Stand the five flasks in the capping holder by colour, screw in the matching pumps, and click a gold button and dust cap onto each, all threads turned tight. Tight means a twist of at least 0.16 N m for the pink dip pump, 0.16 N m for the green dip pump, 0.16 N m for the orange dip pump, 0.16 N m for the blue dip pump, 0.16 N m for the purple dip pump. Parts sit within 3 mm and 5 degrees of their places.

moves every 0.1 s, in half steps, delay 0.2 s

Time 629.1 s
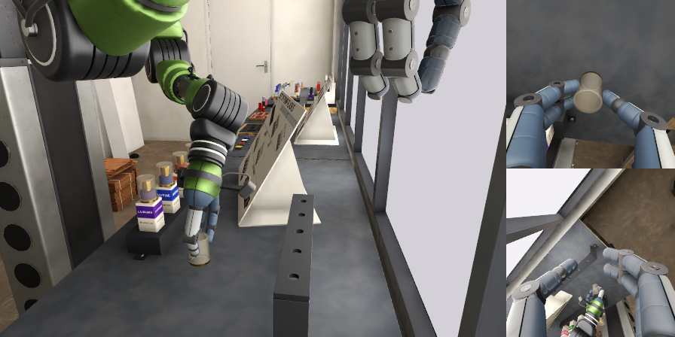C519 R526505312500600501422501437034t500474645i512525647m488525646e453494346 L475570383487599503489502401026t500521644i512478646m488477646e443504474

L566386612482466496500
L566398622483464497500
L565406631483464497500
L562414638486464498500
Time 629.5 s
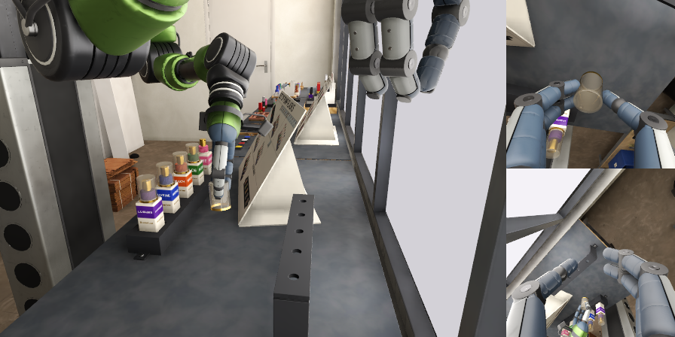C519 R526505312500600501422500437034t500474645i512525647m488525646e453494346 L484553397489599492506492400026t500521644i512478646m488477646e433504488

L559422643487464499500
L553430649488464501500
L550436654488462501500
L543442659490462503500
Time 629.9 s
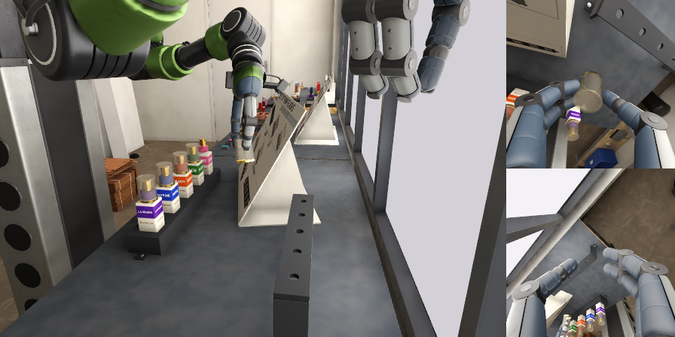C519 R526505312500600500422500437034t500474645i512525647m488525646e453493346 L495539420493598480527483405026t500521644i512478646m488477646e420502491

L535448662492462506500
L526456666493462507500
L519464669496462508500
L505472671498460511500
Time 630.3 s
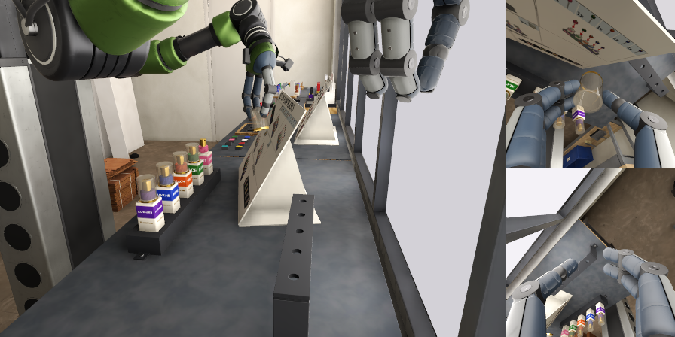C519 R526505312500600500422500437034t500474645i512525647m488525646e453493346 L503528449496596471549477416026t500521644i512478646m488477646e413501482

L491480672499460513500
L471492669503458515500
L449504662506456515500
L422520645510456517500
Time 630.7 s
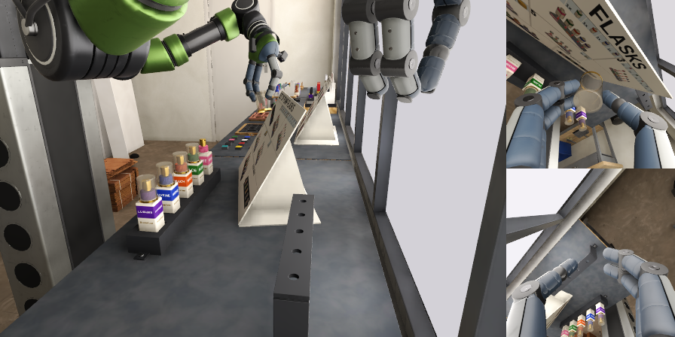C519 R526505312500600500422500437034t500474645i512525647m488525646e453493346 L504525473497595469567479428026t500521644i512478646m488477646e419502471

L396536622511456519500
L373552587514456519500
L359566550517456520500
L356574513518456519500
